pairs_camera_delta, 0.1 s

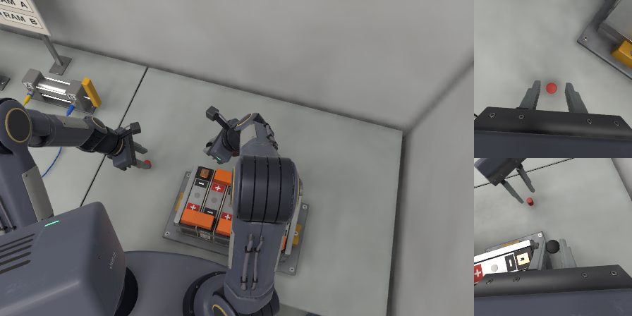R -73 -32 1031, -51 12 85, 47 -79 39, 21. L -285 1 1139, 41 29 86, 26 88 -41, 43. Base. Camera 1099, 4 -43 -90

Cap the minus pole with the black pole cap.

R: position x=-9 y=+36 z=-30 rotation rx=-0.4 ry=-3.5 rz=-7.1 grip=-21 | L: position x=+0 y=+0 z=+0 | base forward=+0 left=+0 turn_left=+0.0
